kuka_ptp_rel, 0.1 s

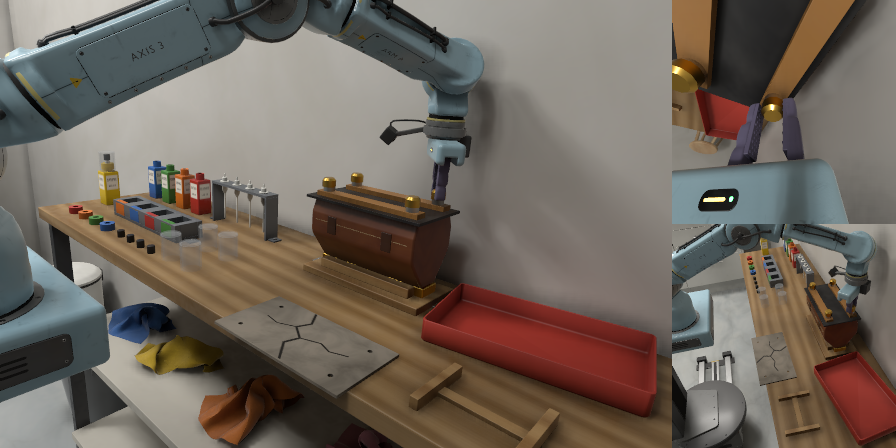R joints 25 56 7 53 -30 85 5, 686 -254 187, 0 1 -100, 76 65 1, 23. Torso joints 540. Base. Camera -27 -654 350, 72 63 -28, 67 -74 5

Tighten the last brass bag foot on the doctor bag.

PTP_REL {A1 -0.75, A2 0.19, A3 -2.51, A4 -0.48, A5 2.19, A6 0.21, A7 10.32}
GRIP(0.0)
